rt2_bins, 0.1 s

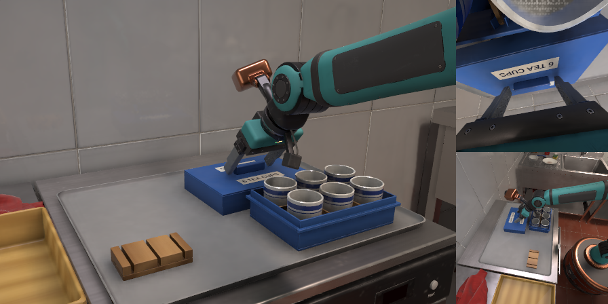R 838 283 913, 59 24 -77, -37 93 0, 88. Camera -2 487 1211, 94 -18 -30, -18 -98 2

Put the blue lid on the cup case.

0 128 128 128 128 128 128 113
